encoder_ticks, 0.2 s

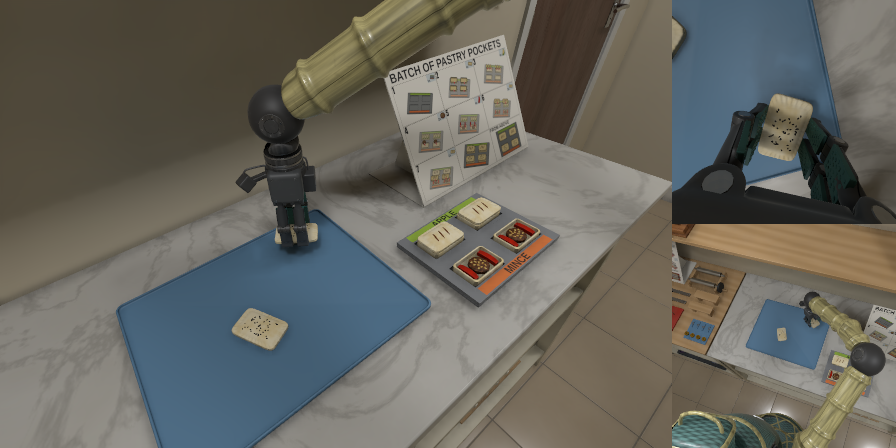R joints 119 17 44 89 -57 -58 -5, 814 -35 56, 1 0 -100, 84 -55 0, 51. Torso joints 616. Base. Camera 333 174 499, 64 -41 -65, -57 -82 -6
3397,2237,2553,3061,1401,1389,1987,51,616,0,0,2048

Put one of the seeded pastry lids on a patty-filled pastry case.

3430,2292,2545,3131,1377,1392,1955,51,615,0,0,2048
